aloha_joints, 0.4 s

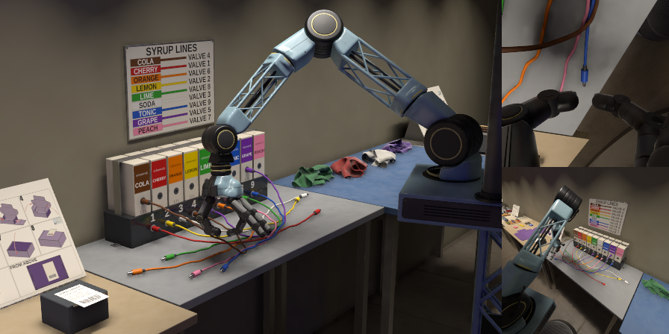R joints 14 52 47 103 -37 45 -132, 660 266 101, -10 14 -98, -99 -4 9, 17, tips 0 -21 158, 30 125 157, 0 19 160, -30 124 157. Torso joints 583. Base. Camera -78 2043 781, 34 -91 -24, -94 -35 0
[0.238, 0.906, 0.821, 1.797, -0.649, 0.790, -2.308, 0.11, 0.000, -0.021, 0.158, 0.030, 0.125, 0.157, 0.000, 0.019, 0.160, -0.030, 0.124, 0.157, 0.583, 0.000, 0.000, 0.000]

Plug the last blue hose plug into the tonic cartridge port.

[0.217, 0.948, 0.794, 1.806, -0.698, 0.749, -2.331, 0.11, 0.000, -0.021, 0.158, 0.030, 0.125, 0.157, 0.000, 0.020, 0.160, -0.030, 0.124, 0.157, 0.583, 0.000, 0.000, 0.000]
